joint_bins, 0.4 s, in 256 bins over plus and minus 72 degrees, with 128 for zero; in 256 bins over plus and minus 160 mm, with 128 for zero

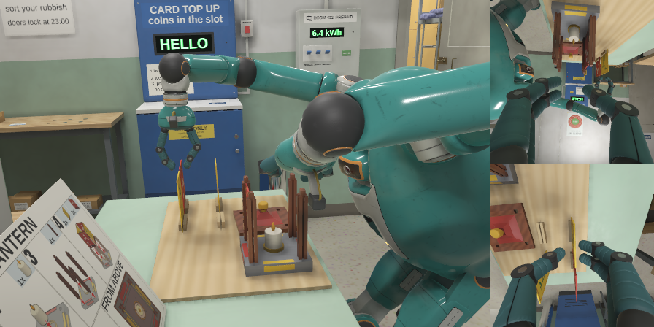R joints 124 46 -79 75 102 -93 57, 583 -73 185, 2 1 -100, 100 0 2, 20, tips 0 -19 146, 12 17 146, -12 18 146. L joints 93 123 -73 113 -9 72 -2, 372 293 259, 2 -87 -50, 100 2 0, 31, tips 0 25 145, 12 -24 147, -12 -24 147. Torso joints 388. Base. Camera 512 952 464, -9 -96 -27, -99 10 -3

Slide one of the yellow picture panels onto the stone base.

127 129 128 127 128 128 126 41 128 128 128 128 128 128 128 128 128 128 128 128 128 128 128 128 63 128 128 128 128 128 128 128 128 128 128 128 128 128
